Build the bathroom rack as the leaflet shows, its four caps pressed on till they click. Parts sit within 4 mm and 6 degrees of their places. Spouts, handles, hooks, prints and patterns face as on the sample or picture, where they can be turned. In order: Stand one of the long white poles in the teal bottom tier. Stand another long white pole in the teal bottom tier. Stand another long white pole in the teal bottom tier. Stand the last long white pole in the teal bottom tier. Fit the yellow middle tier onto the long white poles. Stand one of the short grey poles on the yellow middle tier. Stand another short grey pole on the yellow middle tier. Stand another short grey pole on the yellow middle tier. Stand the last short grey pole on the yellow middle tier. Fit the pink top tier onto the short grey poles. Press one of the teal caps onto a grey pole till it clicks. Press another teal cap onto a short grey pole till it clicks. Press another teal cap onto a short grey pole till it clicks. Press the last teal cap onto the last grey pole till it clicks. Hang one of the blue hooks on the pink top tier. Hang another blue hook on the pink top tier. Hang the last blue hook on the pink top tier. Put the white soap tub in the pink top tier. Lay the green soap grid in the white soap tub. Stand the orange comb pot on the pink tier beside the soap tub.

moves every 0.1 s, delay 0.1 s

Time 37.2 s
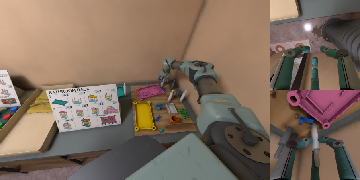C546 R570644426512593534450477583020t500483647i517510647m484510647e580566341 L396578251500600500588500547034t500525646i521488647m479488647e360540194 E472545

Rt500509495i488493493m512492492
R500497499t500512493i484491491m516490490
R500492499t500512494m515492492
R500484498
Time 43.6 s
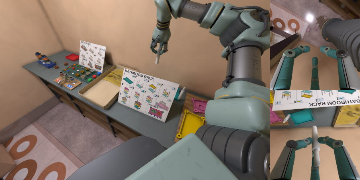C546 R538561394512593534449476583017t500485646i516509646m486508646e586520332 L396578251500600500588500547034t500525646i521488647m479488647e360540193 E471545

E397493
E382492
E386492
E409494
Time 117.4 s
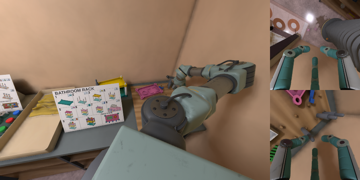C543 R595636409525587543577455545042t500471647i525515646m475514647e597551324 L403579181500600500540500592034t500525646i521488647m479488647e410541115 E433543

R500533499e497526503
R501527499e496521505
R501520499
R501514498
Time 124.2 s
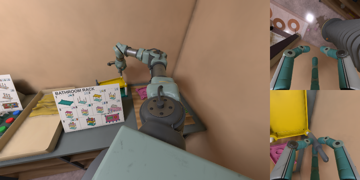C543 R469613437489591541513461591016t500486646i515509645m485508646e531558369 L404580181500600500540500592034t500525646i521488647m479488647e411541114 E433543

R501508499
R501510499
R501512500
R501515500
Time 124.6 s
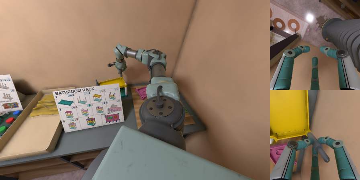C543 R469615438489591541513461591016t500487645i515509645m485509646e531558370 L404580181500600500540500592034t500525646i521488647m479488647e411541115 E433543

R501517501
R501518502
Rt500518490i473486483
Rt500518490i474484483m526482482
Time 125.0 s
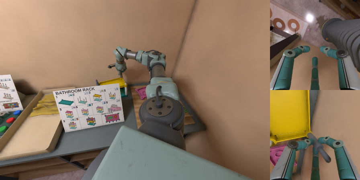C543 R469618438489590541513460591016t500489644i516510645m486511645e530559370 L404580181500600500540500592034t500525646i521488647m479488647e411541115 E433543

R501512501
hold
hold
R501508501t500513493i480487488m520485487
R501505500t500504498i492495497m507494497
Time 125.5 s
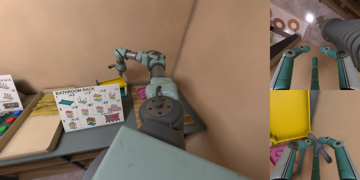C543 R469618438489590542513460591016t500490644i516510645m486512645e530560371 L403580182500600500540500592034t500525646i521488647m479488647e410541116 E433543

R500503500t500499500i500501500m500500501
R500501500t500498500i501501500m499501500
R501499499t500496501i502501500m498501500
R501495499t500495501i503502500m498501499
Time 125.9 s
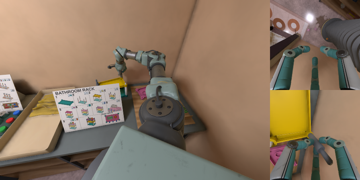C543 R469618437490591541513461591020t500488644i518511646m484514646e530559369 L404580181500600500540500592034t500525646i521488647m479488647e411541114 E433543

R501488498t500485502i509504500m492503500
R501481498500500500500t500486502i507503500m491502500
R501471498i504501501m494500501
R501463498i501500501
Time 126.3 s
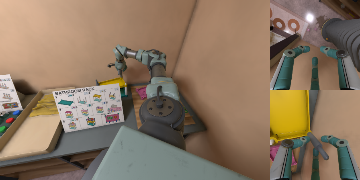C543 R469615437490591540513461591039t500474646i524515646m476516646e531558369 L404580181500600500540500592034t500525646i521488647m479488647e411541114 E433543

R502456498500502501500t500498500
R506454497500505502500
R516463494501511504500
R527476491501517507500
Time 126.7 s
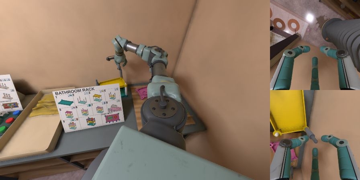C543 R470600436490591541517461591041t500471646i525514647m475515647e532555369 L404580181500600500540500592034t500525646i521488647m479488647e411541114 E433543

R538491488502521509500t500500501
R545499487501524510500
R547505486501524510500
R547507486501525511500e543498486
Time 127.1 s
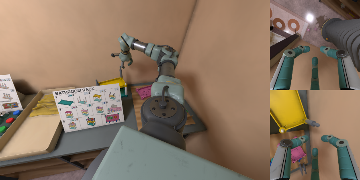C543 R483597433491589545543463582042t500471647i525514647m475515647e544553366 L404580181500600500540500592034t500525646i521488647m479488647e411541114 E433543

R546509486502525511500e542499484
R546509487502525511500e539501483
R546507489501525510500e536500482
R547507490501525511500e534500481
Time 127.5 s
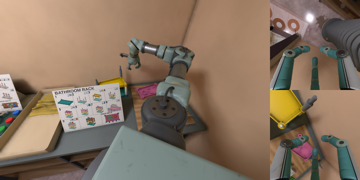C543 R499599429494587550571468563041t500471647i525514647m475515647e559552360 L404579181500600500540500592034t500525646i521488647m479488647e411541114 E433543

R547508491501525511500e533501480
R548509492502525511500e531504480
R548508493501525510500
R548508495501525510500
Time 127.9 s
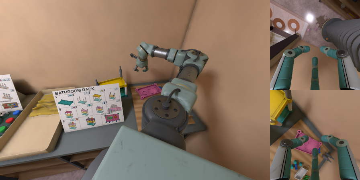C543 R516603426498585552590478538041t500471647i525514647m475515647e571553353 L404579181500600500540500592034t500525646i521488647m479488647e411541114 E433543

R547508496501525510500
R547508497502525510500e522509480
R547508499502524510500
R548508500502524510500
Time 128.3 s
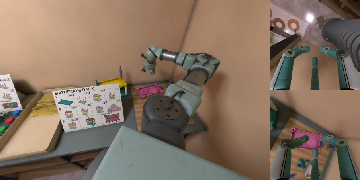C543 R533606425504584553599490508041t500471647i525514647m475515647e580554345 L404579181500600500540500592034t500525646i521488647m479488647e411541115 E433543

R548508502502525511500
R547508503502525511500e512513486
R547508506502525511500e510515487
R547507507502525510500e507514490
